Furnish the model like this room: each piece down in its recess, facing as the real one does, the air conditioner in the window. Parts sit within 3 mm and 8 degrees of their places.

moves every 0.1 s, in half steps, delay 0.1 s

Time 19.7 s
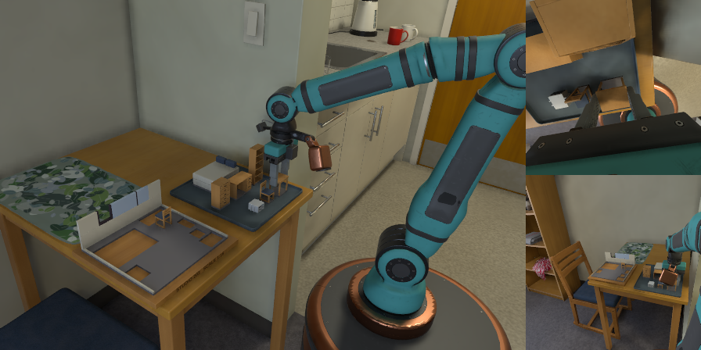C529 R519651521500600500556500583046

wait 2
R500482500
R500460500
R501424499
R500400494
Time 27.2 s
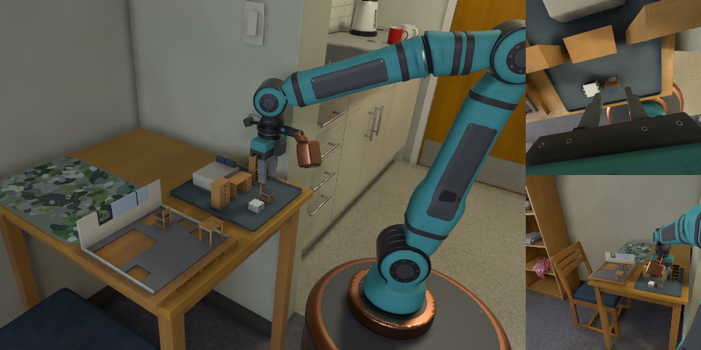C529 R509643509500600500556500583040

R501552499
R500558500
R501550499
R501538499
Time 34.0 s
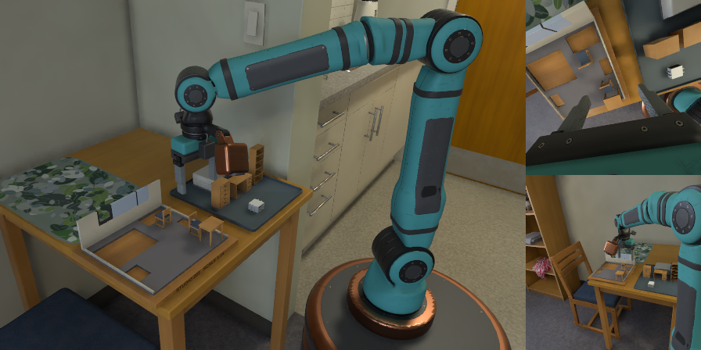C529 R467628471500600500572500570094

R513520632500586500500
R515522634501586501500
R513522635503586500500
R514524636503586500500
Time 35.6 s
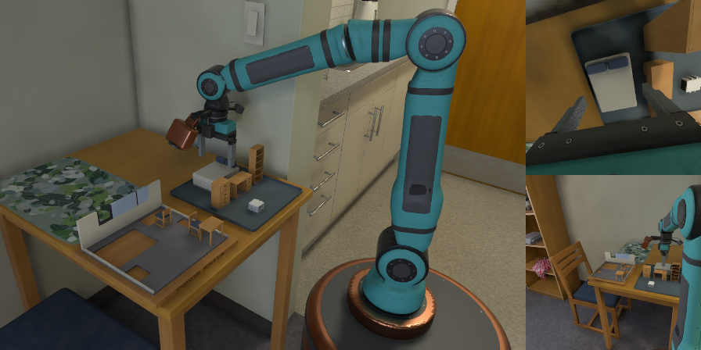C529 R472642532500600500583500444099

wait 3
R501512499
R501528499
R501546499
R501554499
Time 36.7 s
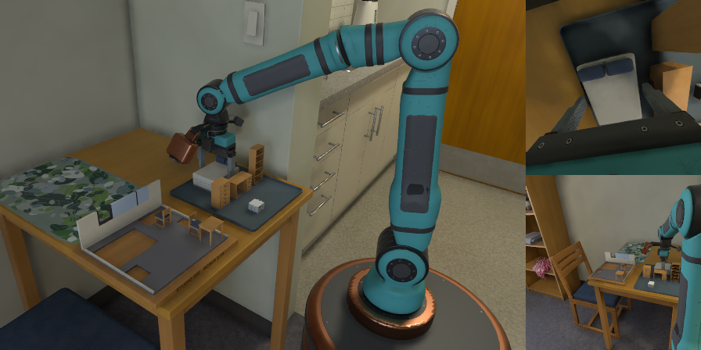C529 R472653532500600500583500444099

hold
R501498499499500501460
R501496499499500501460
R503496500500500500460
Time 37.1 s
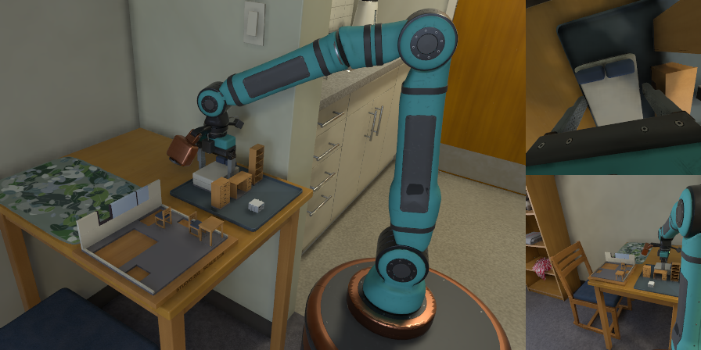C529 R472654532500600500583500444086

R503496500500500500490
R503498500500500500490
R503498500500500500490
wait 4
R501478499
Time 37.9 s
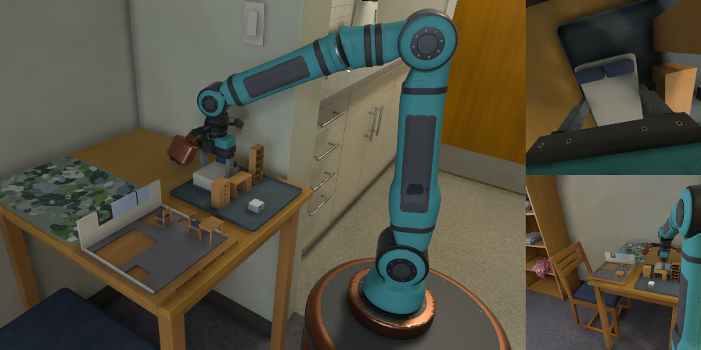C529 R472654532500600500583500444084

R499456496
R492422483
R486402467500504500500
R476402451500518500500
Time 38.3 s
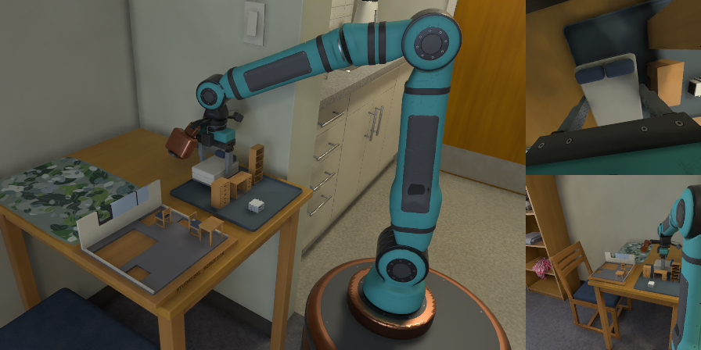C529 R471646530500600500583500444084

R474420442500538500500
R474446442500562500500
R475464447499582501500
R473472441500594503500
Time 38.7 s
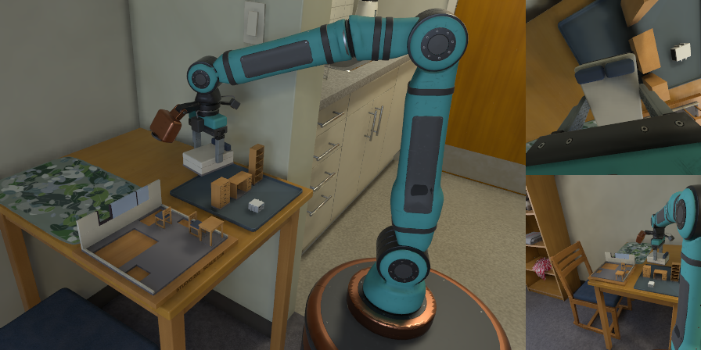C529 R466633520501600500562500422084

R466476431500598503500
R461476416500600500500
R457476409500600500500
R454476406500600500500
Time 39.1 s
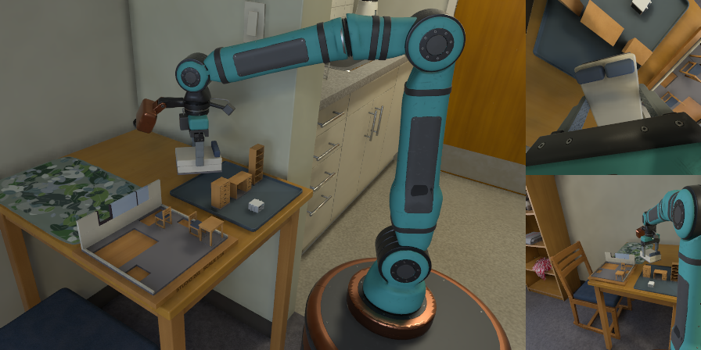C529 R461630509500600500516500401084

R456474405501600501500
R456474405499600501500
R456476405499600501500
R453476405499600501500
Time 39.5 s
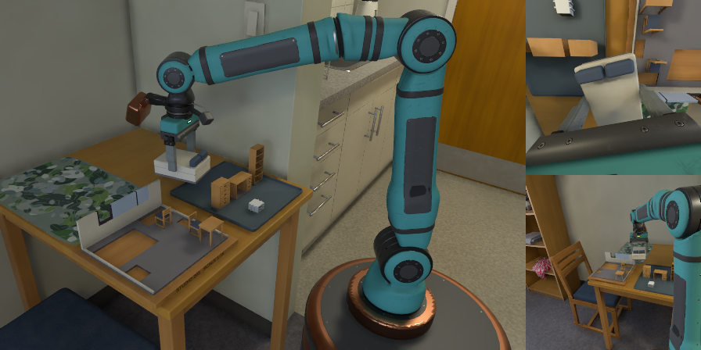C529 R452626491500600500452500412084

R454476403500600500500
R454476403500600500500
R456476405500600500500
R454474406499598501500
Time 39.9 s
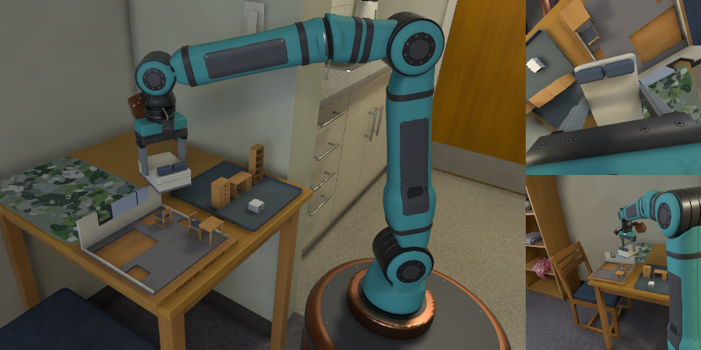C529 R444622477500600500415500447084

R454476406499598501500
R457480412499598501500
R462486421500600500500
R469494434500600500500
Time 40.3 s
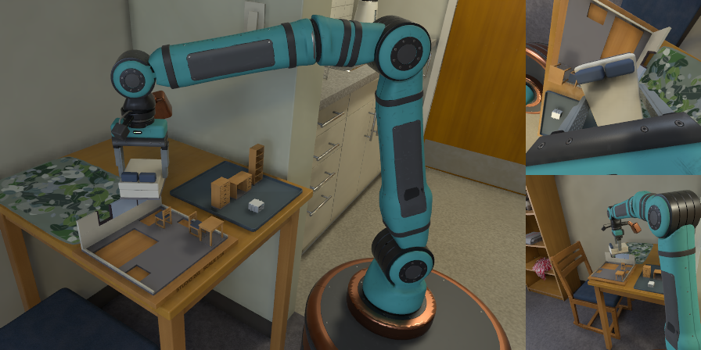C529 R436619460500600500400500510084

R475504444499596499500
R474530442499574501500
R471560437499546501500
R477594445500520500500
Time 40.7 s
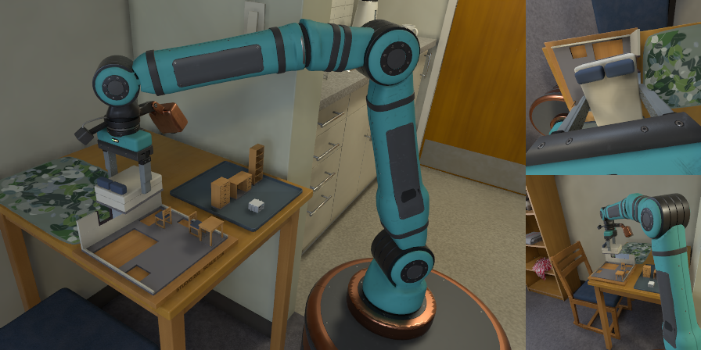C529 R431621451500600500414500552084

R484610465
R495608486
R502592496
R503568500
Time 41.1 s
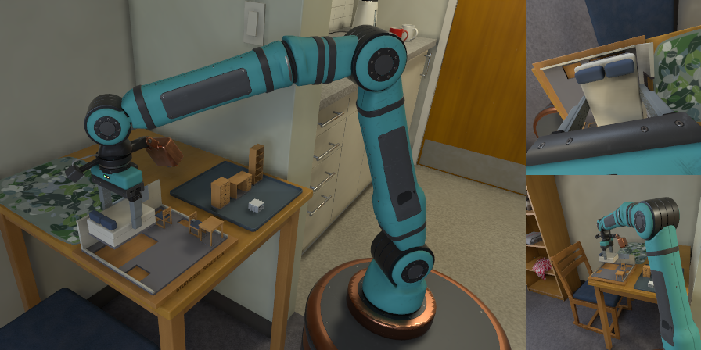C529 R428639445500600500417500556084

R503546500
R503522500
hold
hold
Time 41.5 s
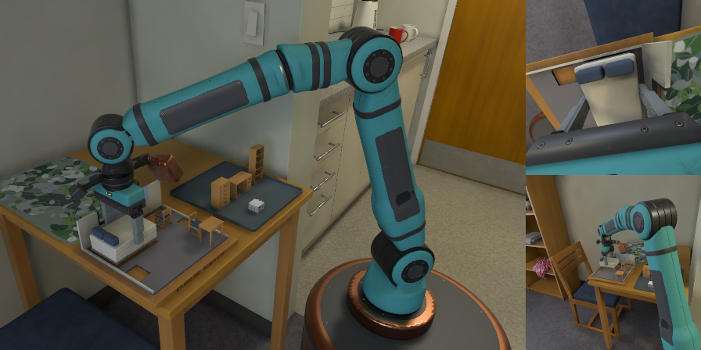C529 R429648445500600500417500556084

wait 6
R501494501
hold
hold
hold
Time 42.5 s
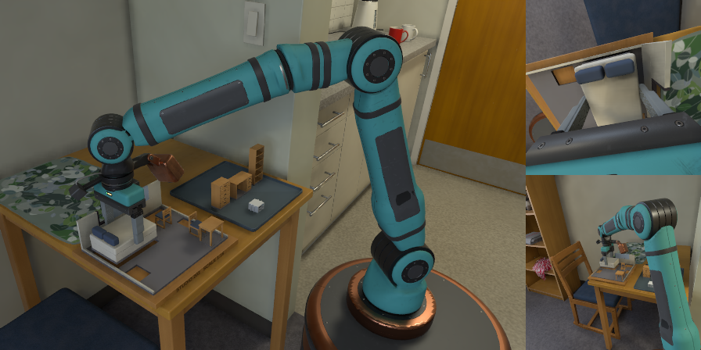C529 R428648445500600500417500556084

R503498500
R506502500500502500500
R506504500
R504506502
R503508500
R503510500
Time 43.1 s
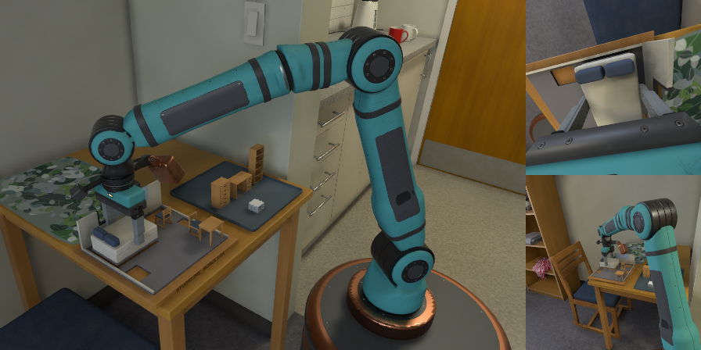C529 R429649446500600500418500557084

R503510500
R503508500
hold
hold
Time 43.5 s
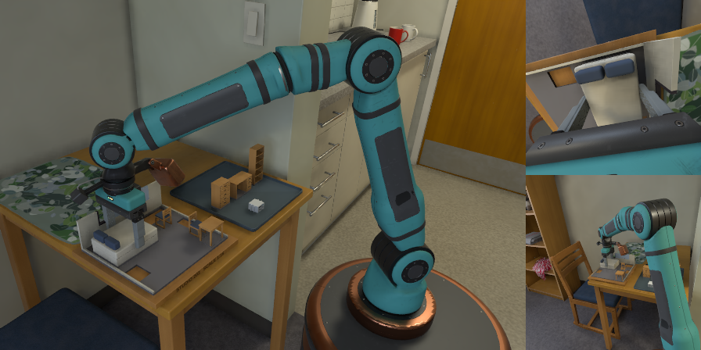C529 R429651446500600500418500557084

hold
R503498500499500501510
R503498500499500501508
hold
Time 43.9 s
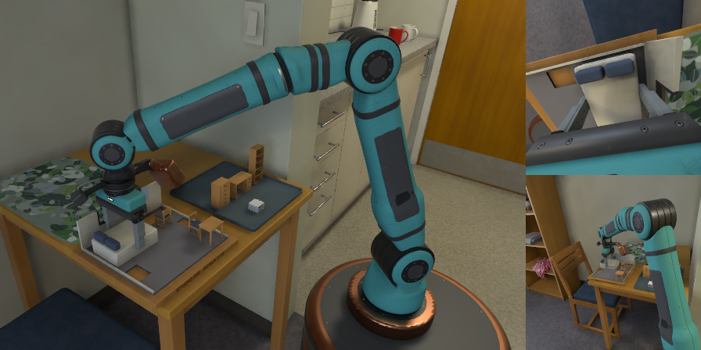C529 R429651446500600500418500557094

hold
R501496499
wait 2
R503480500
R503458500
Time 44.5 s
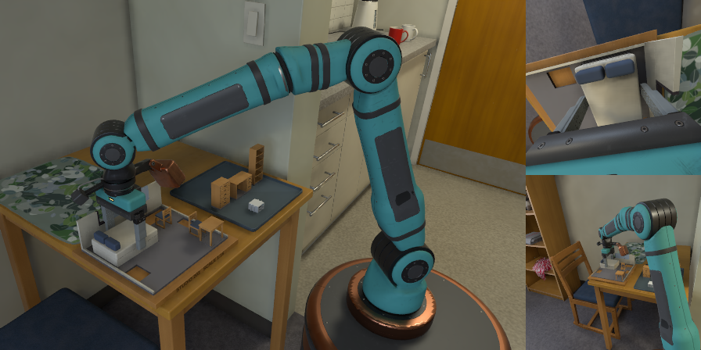C529 R429651446500600500418500557092

R503424500
R506400503500498500465
R516390518500492500500
R534400540500482500500
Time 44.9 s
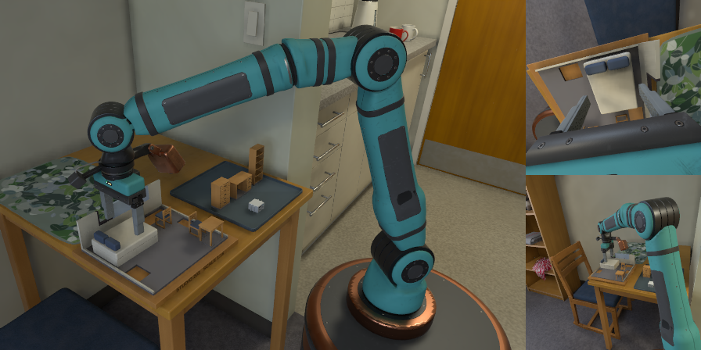C529 R429639446500600500417500556076

R557430567500468500500
R576458588500454500500
R587482602500446500500
R589488605501444501500
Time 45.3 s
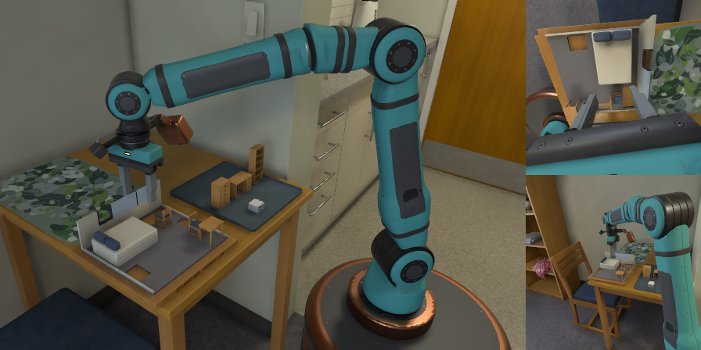C529 R438628457500600499408500539057

R591490607503446500500
R591490607503446500500
R591492607501446499500
R591492607500446500500
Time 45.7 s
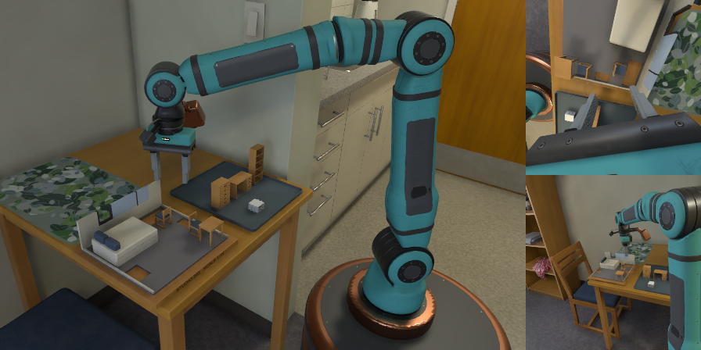C529 R453627475500600500400500508057

R589490605500446500500
R591490604501446501500
R589490605503446500500
R591492607503446500500
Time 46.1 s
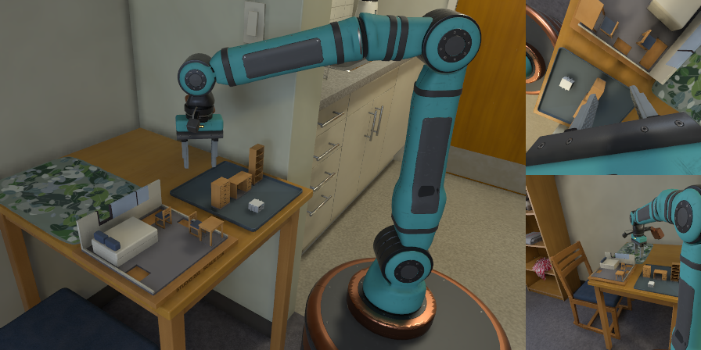C529 R468626493500600499403499476057

R591492607501446499500
R591490607501446499500
R591490607501446499500
R589490605501446501500
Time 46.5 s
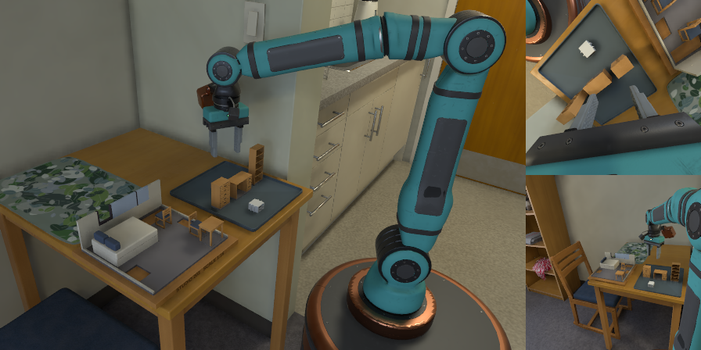C529 R482625511500600499415500447057

R585492598501444501500
R579494591501446501500
R564500575501456499500
R550506560501470499500
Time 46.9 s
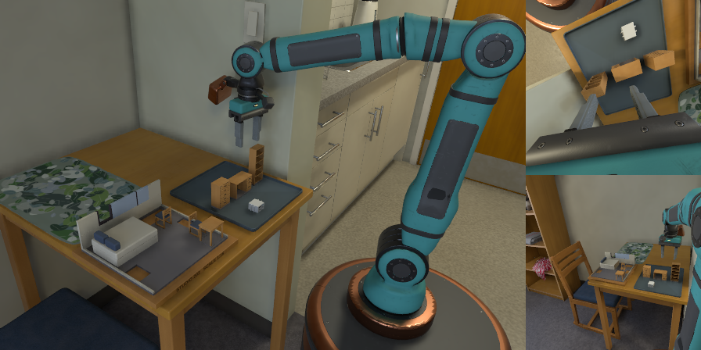C529 R497624529499600499439499421057

R532514538
R520516522
R511514509
hold
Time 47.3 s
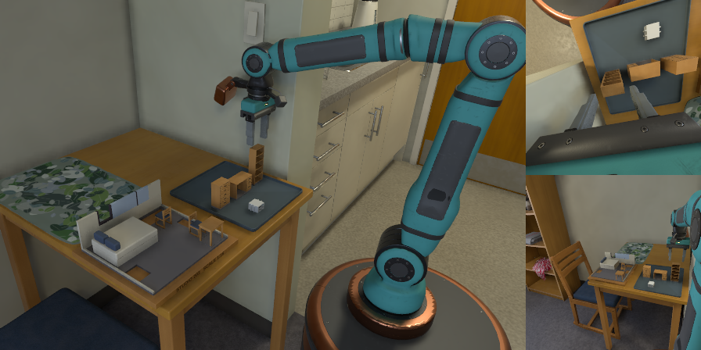C529 R502626534500600500444500417057

hold
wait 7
R500500500
hold
hold
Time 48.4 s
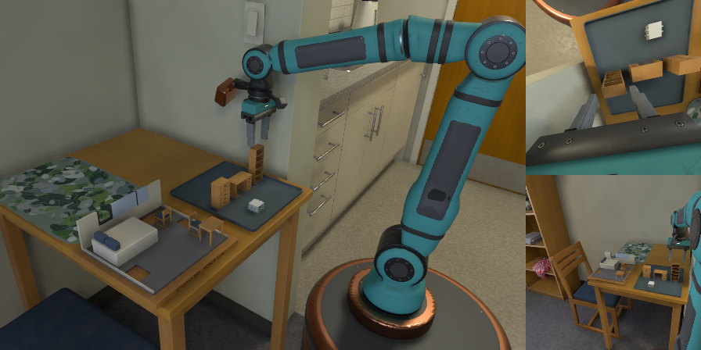C529 R502627534500600500444500417057

R501498499
hold
R501500499
R500512497
R502526496
R502542496
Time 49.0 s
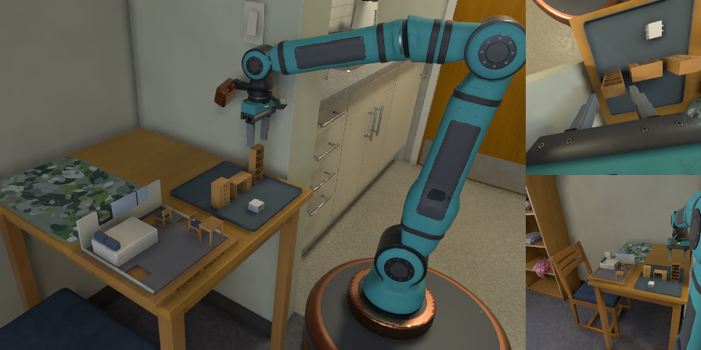C529 R502628534500600500444500417057

R501550499
R501546499
R501534499
R501518499
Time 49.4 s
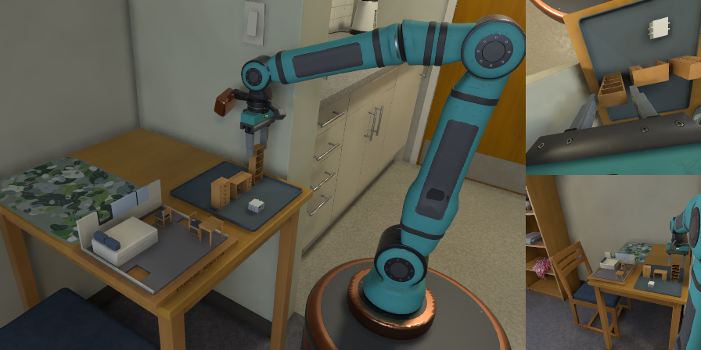C529 R501637534500600500444500417057

hold
hold
hold
R503496500500500500460
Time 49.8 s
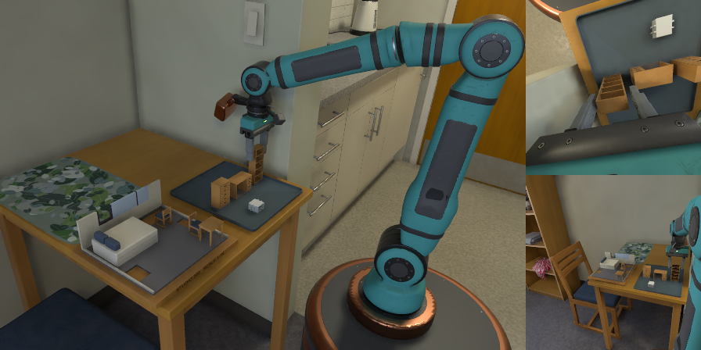C529 R501638534500600500444500417057

R503496500500500500460
R501498499500500500460
R501498499500500500490
R501498499500500500490
R501498499500500500490
